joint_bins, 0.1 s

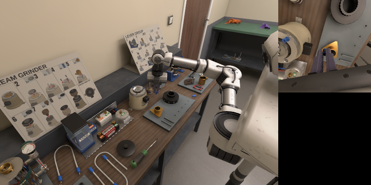R joints 78 103 -78 103 -74 99 -92, 675 -197 131, -1 1 -100, -87 -50 0, 9. Torso joints 580. Base. Camera 262 440 697, 52 -60 -61, -76 -64 -2

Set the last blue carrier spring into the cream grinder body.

115 131 126 116 128 129 129 16 128 128 128 128
